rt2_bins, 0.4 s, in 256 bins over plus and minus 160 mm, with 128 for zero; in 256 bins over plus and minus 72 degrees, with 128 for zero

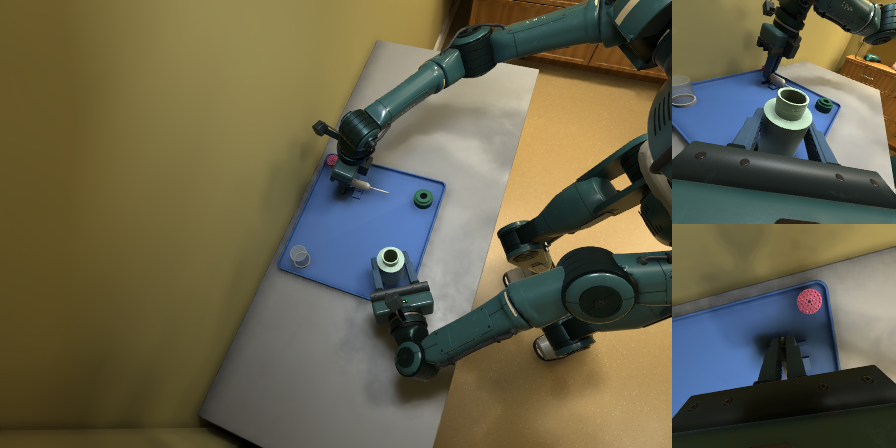R 602 -293 31, 21 -15 -97, -60 -80 -1, 8. L 568 -53 64, -8 -97 -22, -100 8 -1, 53. Base. Camera 648 237 886, 0 -44 -90, -96 26 -13

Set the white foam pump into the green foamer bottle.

0 128 131 145 129 128 130 254 128 128 128 128 128 128 152 128 128 128
